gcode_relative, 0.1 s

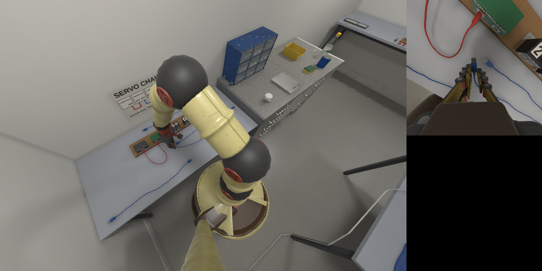R 457 121 889, 0 -1 -100, 71 -71 0, 14. Base. Camera 30 157 1728, 40 -26 -88, -55 -84 0

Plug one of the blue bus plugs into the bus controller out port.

G91 G1 X6.3 Y6.5 Z0.8 A-0.3 B-0.2 C-9.0 S0.1
